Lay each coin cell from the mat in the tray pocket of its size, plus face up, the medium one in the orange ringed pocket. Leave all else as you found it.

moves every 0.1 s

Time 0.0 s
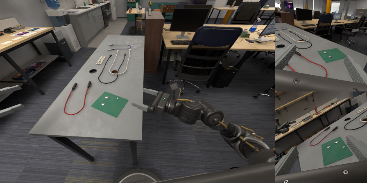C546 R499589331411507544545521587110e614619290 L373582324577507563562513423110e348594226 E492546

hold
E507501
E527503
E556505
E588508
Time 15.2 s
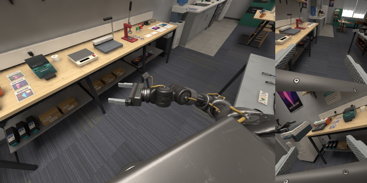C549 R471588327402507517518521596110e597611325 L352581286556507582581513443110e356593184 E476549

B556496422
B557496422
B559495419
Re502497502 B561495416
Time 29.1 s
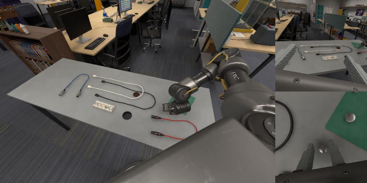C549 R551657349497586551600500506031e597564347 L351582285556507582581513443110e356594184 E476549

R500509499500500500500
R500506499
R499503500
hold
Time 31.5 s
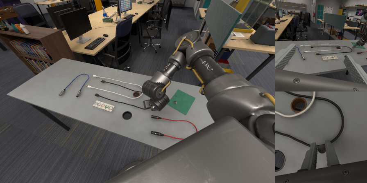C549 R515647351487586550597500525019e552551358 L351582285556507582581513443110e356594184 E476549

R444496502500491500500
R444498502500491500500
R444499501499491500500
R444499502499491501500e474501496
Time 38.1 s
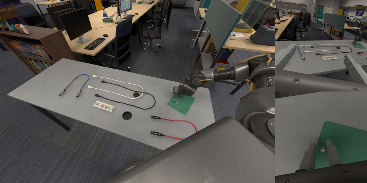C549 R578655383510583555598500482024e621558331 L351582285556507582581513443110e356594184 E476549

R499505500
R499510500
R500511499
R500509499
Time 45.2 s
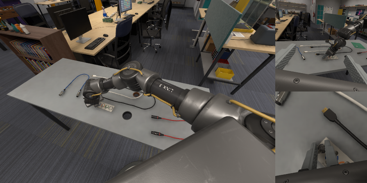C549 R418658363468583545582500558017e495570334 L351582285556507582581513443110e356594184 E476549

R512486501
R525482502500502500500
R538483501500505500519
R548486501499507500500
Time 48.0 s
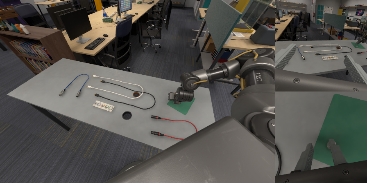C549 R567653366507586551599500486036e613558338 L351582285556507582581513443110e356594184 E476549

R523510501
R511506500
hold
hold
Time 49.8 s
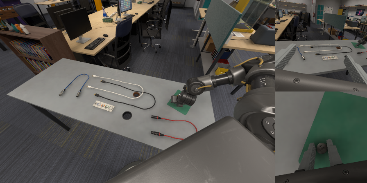C549 R571659366507586551599500486026e620562333 L351582285556507582581513443110e356594184 E476549

hold
hold
R500500500500500500495
hold
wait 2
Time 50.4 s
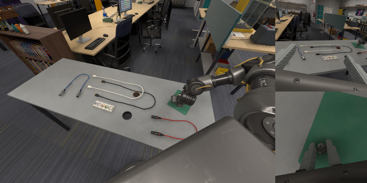C549 R571659366507586551599500486023e620562333 L351582285556507582581513443110e356594184 E476549

R495492500
R489484499
R475479498500496500500
R461480496500492500500e466490526
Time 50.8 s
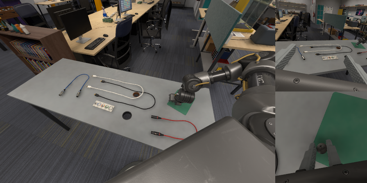C549 R563653365505586551599501490023e616560336 L351582285556507582581513443110e356594184 E476549

R450483495500489499500
R445487495500488499500
R442490495500488500500
R442492494500488500500
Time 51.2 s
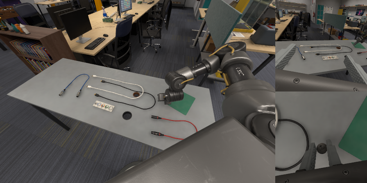C549 R541648363496586552600500507023e595557349 L351582285556507582581513443110e356594184 E476549

R441494494500488500500e438495522
R440496493499488500500e440495517
R442497493500488500500e445497512
R442498493500487500500e450499507
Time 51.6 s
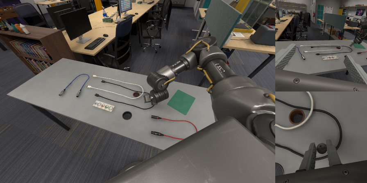C549 R516646360488586550597500524023e570555357 L351582285556507582581513443110e356594184 E476549

R441500494500487500500
R440500494500487500500
R441501493500488500500
R441502493500488500500
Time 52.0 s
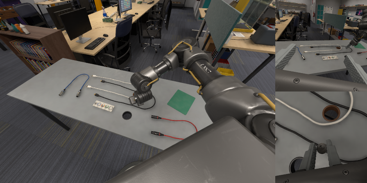C549 R491646357479586547591499541023e551556357 L351582285556507582581513443110e356594184 E476549

R442504493500487501500e465505496
R442505493500487501500
R442507493500487501500
R443509493500488500500
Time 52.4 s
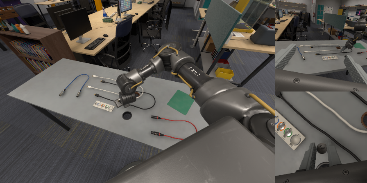C549 R467650354471586542582500557023e535560355 L351582285556507582581513443110e356594184 E476549

R447511494500490500500
R452513494500492501500
R466514496500495501500
R479513498
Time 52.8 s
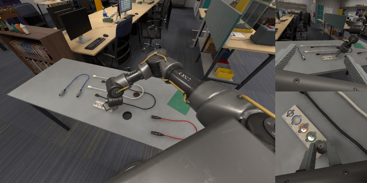C549 R450655352467586539576500565023e523566351 L352582285556507582581513443110e356594184 E476549

R491508500
hold
hold
hold
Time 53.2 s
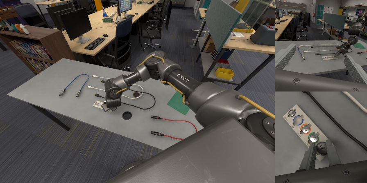C549 R448656352467586539576500565023e521567350 L351582285556507582581513443110e356594184 E476549

hold
R500503500
R500505500
R501505500
R501503501
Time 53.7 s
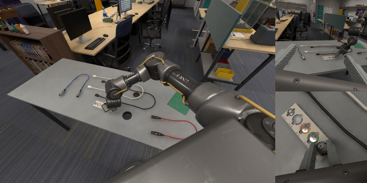C549 R448658352467586539576500565023e521568349 L351582285556507582581513443110e356594184 E476549

R500502500
R500501500
hold
hold
R500500500500500500505
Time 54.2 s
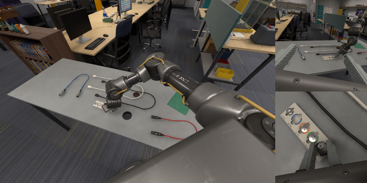C549 R448659352467586539576500565023e521569349 L351582285556507582581513443110e356594184 E476549

hold
hold
hold
R501495499
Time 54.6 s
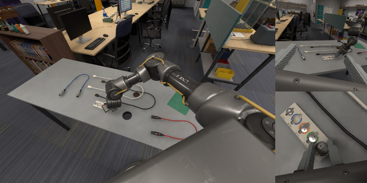C549 R448659352467586539576500565028e521569349 L351582285556507582581513443110e356594184 E476549

R502487499
R506477496e502482504
R513468490e504474505
R518464484500500500521
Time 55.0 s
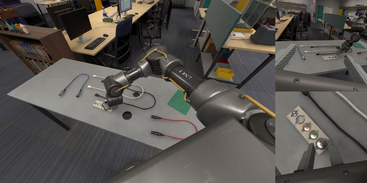C549 R452648349467586539576500565028e522562351 L351582285556507582581513443110e356594184 E476549

R522465481
R522471483
R517477488
R509485492
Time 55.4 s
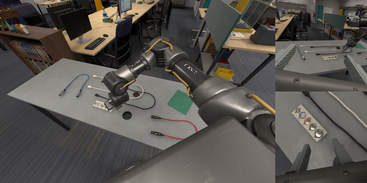C549 R459637343466586539576500565049e524553352 L351582285556507582581513443110e356594184 E476549

R504493497
R501499499
hold
hold
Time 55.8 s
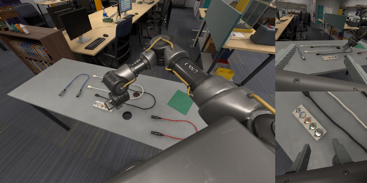C549 R459636343467586539576500565049e524551352 L351582285556507582581513443110e356594184 E476549

hold
hold
hold
hold
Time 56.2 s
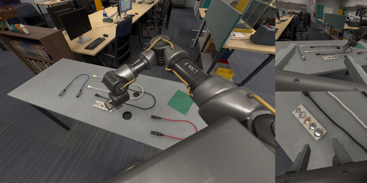C549 R459636343467586539576500565049e524551352 L351582285556507582581513443110e356594184 E476549

done
